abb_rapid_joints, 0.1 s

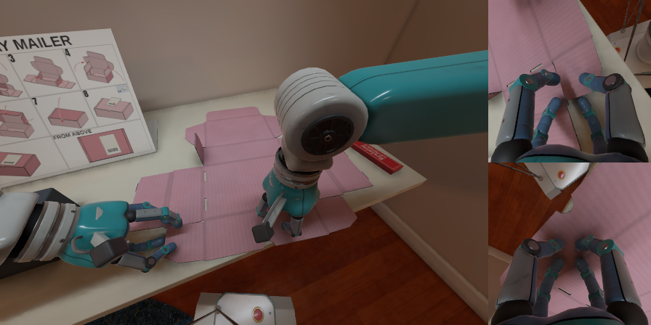R joints 56 25 -84 107 56 -85 81, 312 -88 15, 0 0 -100, 97 23 0, 26, tips 0 -19 123, 19 0 123, 0 19 123, -20 0 123. L joints 6 53 -55 131 -151 47 -85, 268 120 25, 29 -53 -79, -88 -47 0, 37, tips 0 25 123, 25 0 123, 0 -25 123, -25 0 123. Torso joints 514. Base. Head 2 46. Camera 165 -29 313, 69 5 -72, 4 -100 -3
T_ROB_R: MoveAbsJ [56.5,25.0,-83.7,106.8,55.9,-84.5,81.2], vmax, fine, tool0;
T_ROB_R: g_MoveTo 25.6;
T_ROB_R: Set_thumb [0.0,-19.5,123.4];
T_ROB_R: Set_index [19.1,0.0,122.9];
T_ROB_R: Set_middle [0.0,19.5,123.4];
T_ROB_R: Set_ring [-19.9,0.0,123.2];
T_ROB_L: MoveAbsJ [5.6,52.8,-54.9,130.7,-150.9,47.3,-85.3], vmax, fine, tool0;
T_ROB_L: g_MoveTo 37.1;
T_ROB_L: Set_thumb [0.0,25.3,123.5];
T_ROB_L: Set_index [25.1,0.0,122.8];
T_ROB_L: Set_middle [0.0,-25.2,122.9];
T_ROB_L: Set_ring [-25.0,0.0,123.1];
Set_torso [514.3];
Set_base [0.0,0.0,0.0];
Set_head [2.2,45.8];

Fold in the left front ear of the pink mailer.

T_ROB_R: MoveAbsJ [55.8,24.7,-84.4,105.6,55.3,-83.6,80.7], vmax, fine, tool0;
T_ROB_R: g_MoveTo 25.2;
T_ROB_R: Set_thumb [0.0,-19.9,123.8];
T_ROB_R: Set_index [18.9,0.0,123.5];
T_ROB_R: Set_middle [0.0,19.3,124.1];
T_ROB_R: Set_ring [-21.3,0.0,123.7];
T_ROB_L: MoveAbsJ [6.1,51.9,-54.8,131.1,-151.1,48.7,-84.8], vmax, fine, tool0;
T_ROB_L: g_MoveTo 37.0;
T_ROB_L: Set_thumb [0.0,25.2,123.5];
T_ROB_L: Set_index [25.1,0.0,122.7];
T_ROB_L: Set_middle [0.0,-25.1,123.0];
T_ROB_L: Set_ring [-27.8,0.0,124.1];
